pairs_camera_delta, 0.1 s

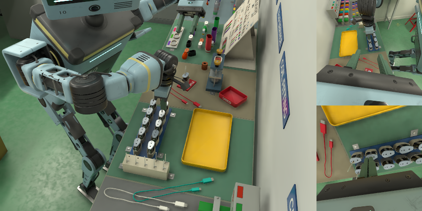R 21 1 1227, -1 73 69, -25 66 -71, 1. L 108 -300 1258, -29 95 -13, -84 -19 51, 50. Base. Camera 1720, 0 -74 -67

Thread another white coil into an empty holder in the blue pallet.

R: position x=+1 y=+0 z=+1 grip=-1 | base forward=+0 left=+0 turn_left=+0.0
